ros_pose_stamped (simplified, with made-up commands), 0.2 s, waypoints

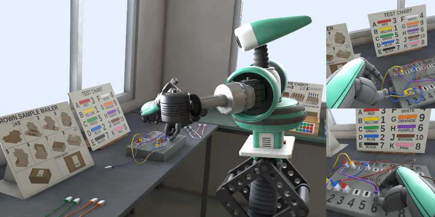R 476 -223 60, 8 64 -76, 99 -10 2, 4, tips 15 34 124, 16 60 126, 7 45 63, -10 43 56, -22 42 51. L 472 25 201, 5 -49 -87, -100 -7 -2, 9, tips 15 -30 124, 16 -64 125, 6 -44 74, -10 -40 66, -21 -39 60. Base. Camera -150 1647 635, 33 -92 -21, -94 -35 6
right_pose: {position: {x: 0.4755, y: -0.2228, z: 0.0598}, orientation: {x: -0.694, y: -0.632, z: -0.261, w: 0.225}}
right_gripper: {position: 0.0038}
right_thumb: {thumb_x: 0.0152, thumb_y: 0.0337, thumb_z: 0.1242}
right_index: {index_x: 0.0158, index_y: 0.0602, index_z: 0.1262}
right_middle: {middle_x: 0.0069, middle_y: 0.0448, middle_z: 0.0628}
right_ring: {ring_x: -0.0100, ring_y: 0.0433, ring_z: 0.0560}
right_little: {little_x: -0.0221, little_y: 0.0419, little_z: 0.0505}
left_pose: {position: {x: 0.4715, y: 0.0251, z: 0.2011}, orientation: {x: 0.706, y: -0.661, z: 0.192, w: 0.168}}
left_gripper: {position: 0.0092}
left_thumb: {thumb_x: 0.0151, thumb_y: -0.0297, thumb_z: 0.1243}
left_index: {index_x: 0.0156, index_y: -0.0644, index_z: 0.1254}
left_middle: {middle_x: 0.0062, middle_y: -0.0435, middle_z: 0.0741}
left_ring: {ring_x: -0.0099, ring_y: -0.0401, ring_z: 0.0660}
left_little: {little_x: -0.0211, little_y: -0.0387, little_z: 0.0598}
base: {forward: 0.0000, left: 0.0000, turn_left: 0.000}

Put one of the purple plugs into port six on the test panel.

right_pose: {position: {x: 0.4769, y: -0.2204, z: 0.0739}, orientation: {x: -0.712, y: -0.648, z: -0.206, w: 0.178}}
right_gripper: {position: 0.0091}
right_thumb: {thumb_x: 0.0147, thumb_y: 0.0299, thumb_z: 0.1246}
right_index: {index_x: 0.0147, index_y: 0.0638, index_z: 0.1253}
right_middle: {middle_x: 0.0059, middle_y: 0.0448, middle_z: 0.0682}
right_ring: {ring_x: -0.0100, ring_y: 0.0420, ring_z: 0.0604}
right_little: {little_x: -0.0211, little_y: 0.0399, little_z: 0.0555}
left_pose: {position: {x: 0.4716, y: 0.0252, z: 0.2008}, orientation: {x: 0.706, y: -0.661, z: 0.192, w: 0.168}}
left_gripper: {position: 0.0096}
left_thumb: {thumb_x: 0.0150, thumb_y: -0.0299, thumb_z: 0.1243}
left_index: {index_x: 0.0155, index_y: -0.0650, index_z: 0.1256}
left_middle: {middle_x: 0.0061, middle_y: -0.0437, middle_z: 0.0734}
left_ring: {ring_x: -0.0101, ring_y: -0.0402, ring_z: 0.0652}
left_little: {little_x: -0.0208, little_y: -0.0386, little_z: 0.0598}
base: {forward: -0.0006, left: 0.0009, turn_left: 0.000}
